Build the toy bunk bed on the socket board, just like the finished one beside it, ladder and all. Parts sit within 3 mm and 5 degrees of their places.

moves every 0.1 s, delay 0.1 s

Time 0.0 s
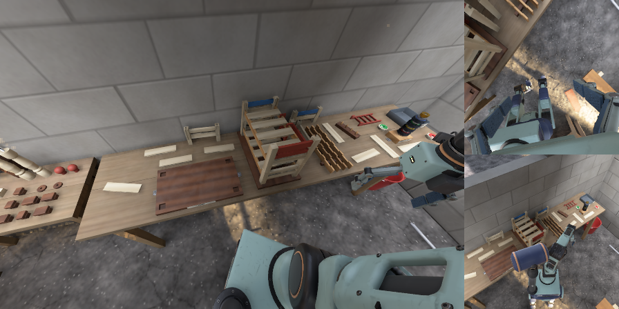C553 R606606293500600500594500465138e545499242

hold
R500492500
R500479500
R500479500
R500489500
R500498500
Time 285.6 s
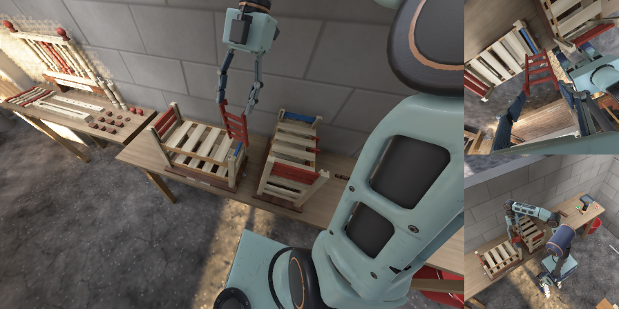C553 R499563343480593470583500444081e541505279

R444503498490489507500
R449514498490490506500
R455527498491491505500
R466540499494494504500
R478547500496496503500
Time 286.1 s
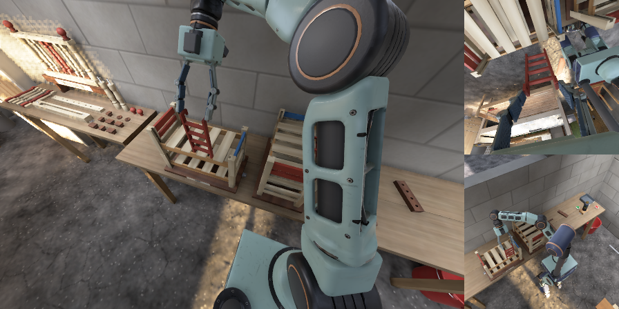C553 R472571342479584449592500461081e531518300

R490552500
R497555501
R501556500
R501554500
R500549501
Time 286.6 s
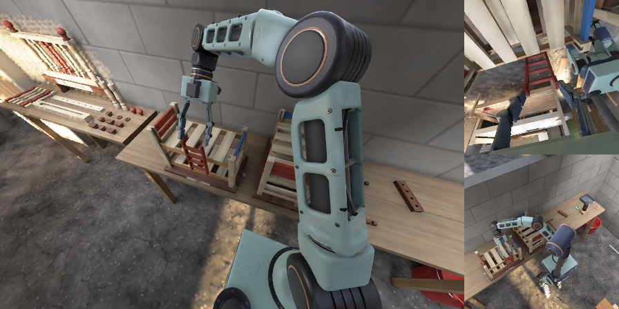C553 R468600341479582446593501464081e529524307

R500541501
R501524500
hold
hold
R500499500
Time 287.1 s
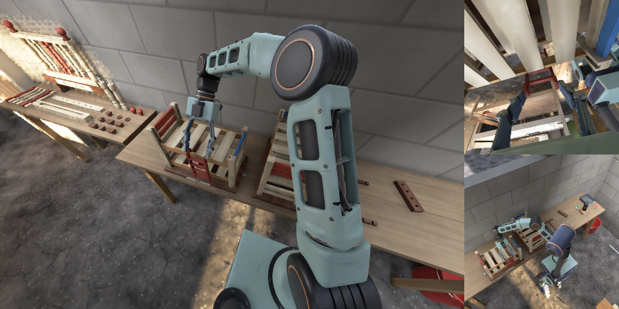C553 R468614342478582447593501464081e529528310

R500500501
R501503505
R502506509500498499500
R503508512
R502509512500498500500
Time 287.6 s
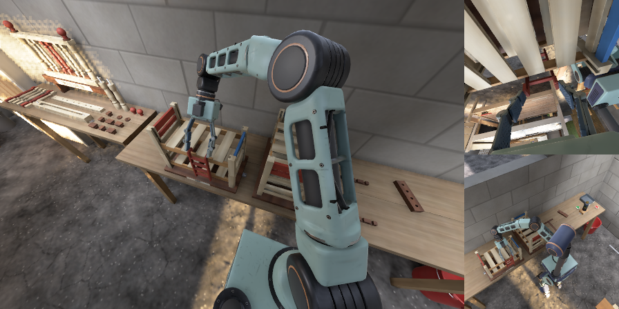C553 R468616344480582447594500465081e528529312

R502511507
R501513503
R500513501
R500511500
R500507500
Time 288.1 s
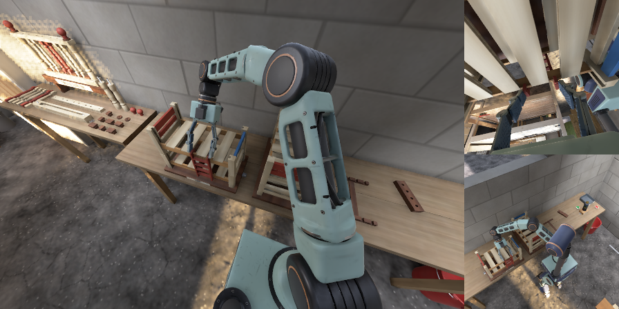C553 R469622347481582446594500466081e527534316

hold
hold
R500501499500500500515
hold
hold
hold
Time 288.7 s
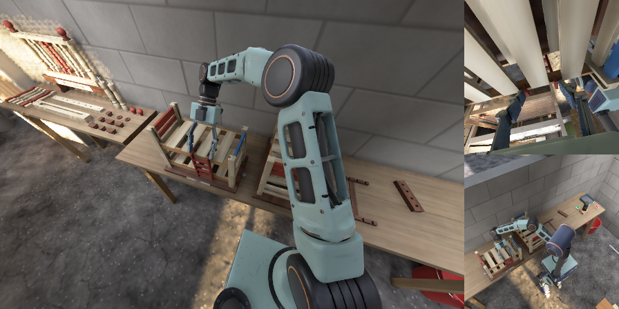C553 R469623347481582446594500466088e527535316

hold
hold
hold
hold
hold
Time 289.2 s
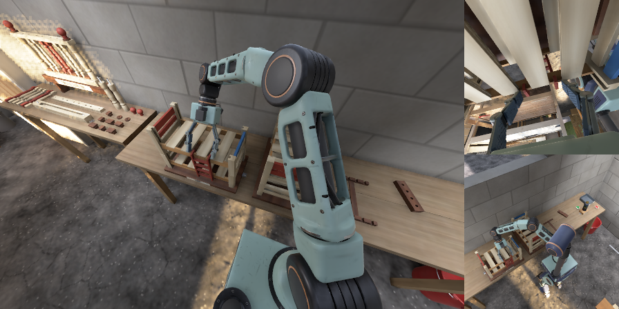C553 R469623347481582446594500466096e527534316

hold
hold
hold
hold
R500490500
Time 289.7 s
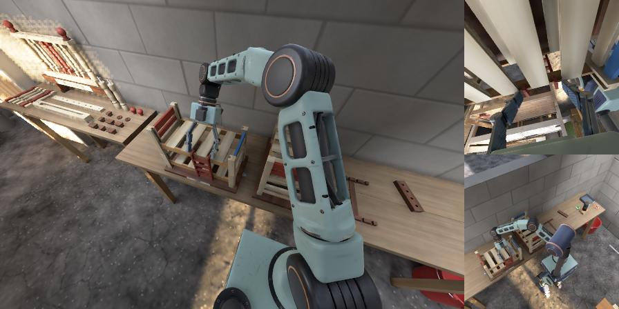C553 R469623347481582446594500466096e527534316

R500478500501500500500
R499467499503500499500
R499460497504500498500e503481484
R498455495506500497500
R498454494508500497500
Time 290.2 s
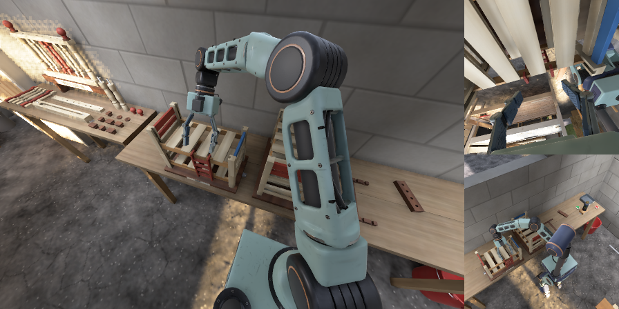C553 R469610346482584449594500466096e528528311

R497458493508500497500
R498466494507499498500
R499481498
R500494500501500499500
hold
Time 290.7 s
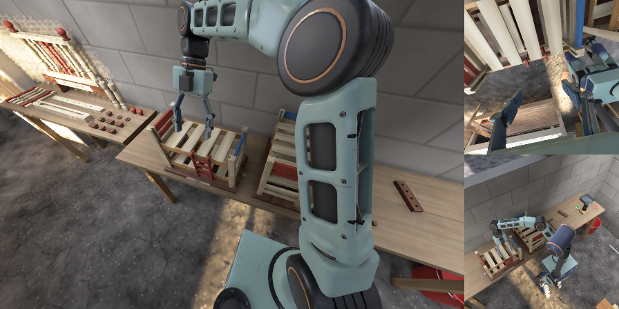C553 R468591344486591461594500467096e528518300

hold
hold
hold
hold
hold
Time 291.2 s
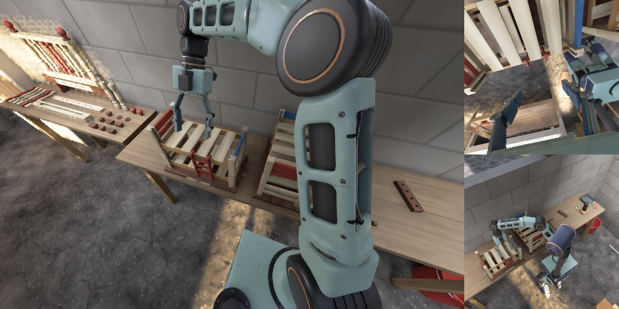C553 R468591344486591461594500466096e527518300

hold
hold
hold
hold
hold
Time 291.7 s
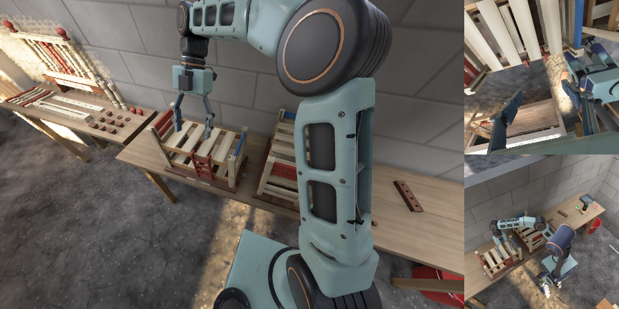C553 R468591344486591461594500466096e527518300

done
